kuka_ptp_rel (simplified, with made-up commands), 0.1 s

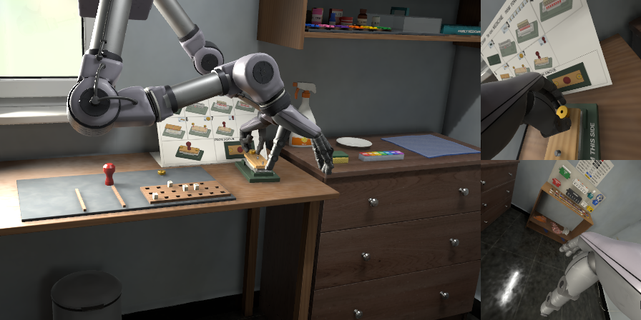R joints -19 28 129 16 -71 18, 384 -348 1072, 0 0 -100, 100 0 0, 96, tips 15 -12 123, 26 105 124, 5 106 125, -16 106 122, -40 102 103. L joints 32 9 28 -22 -83 131, 445 469 872, 0 0 -100, 65 -76 0, 27, tips 15 -26 124, 22 -68 125, 5 -68 125, -11 -40 66, -27 -38 59. Torso joints 668. Base. Camera 81 -1423 1413, 16 94 -29, 99 -15 6

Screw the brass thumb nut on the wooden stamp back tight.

R: PTP_REL {A1 -0.01, A2 0.05, A3 0.00, A4 0.02, A5 0.01, A6 0.03}
L: PTP_REL {A1 -1.22, A2 -0.09, A3 2.10, A4 -0.49, A5 -0.11, A6 -1.44}
L: GRIP(19.6)
L: SET_middle({middle_x 0.0, middle_y 1.0, middle_z 0.0})
